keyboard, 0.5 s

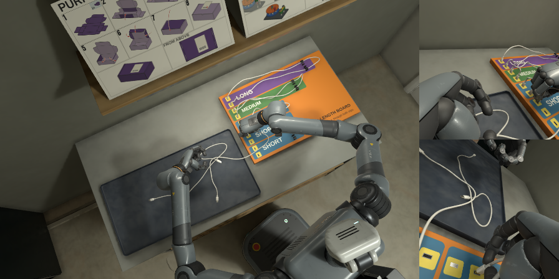R 91 1467 465, -9 100 -1, -98 -9 -17, 0, tips 15 34 108, 24 49 109, 6 45 63, -14 43 56. L -90 1389 330, 77 64 5, 20 -17 -96, 9, tips 17 -28 108, 26 -64 109, 6 -43 75, -13 -40 66. Base. Camera 1508, -5 96 29, 100 5 0

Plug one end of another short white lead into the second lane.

R> d1 f1 s2
